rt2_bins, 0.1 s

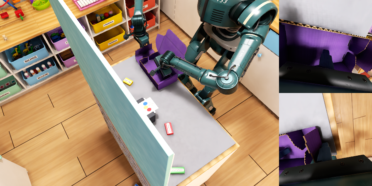R 413 -182 838, 1 16 -99, -4 -99 -16, 0. L 415 -7 825, -1 -39 -92, -6 -92 39, 0. Base. Camera 869 645 1859, -23 -48 -85, -85 52 -6

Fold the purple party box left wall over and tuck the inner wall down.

0 128 133 133 146 127 128 255 128 128 128 128 128 128 255 128 128 128
